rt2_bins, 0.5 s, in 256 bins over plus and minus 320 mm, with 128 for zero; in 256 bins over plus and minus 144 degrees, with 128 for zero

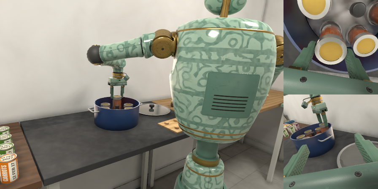R 433 101 193, 0 100 -1, 100 0 0, 90. L 373 486 140, 1 1 -100, -57 82 0, 57. Base. Camera -872 290 479, 97 3 -25, 5 -100 6

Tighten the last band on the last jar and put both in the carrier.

0 128 128 128 128 128 128 46 127 128 113 129 127 128 145 128 128 128
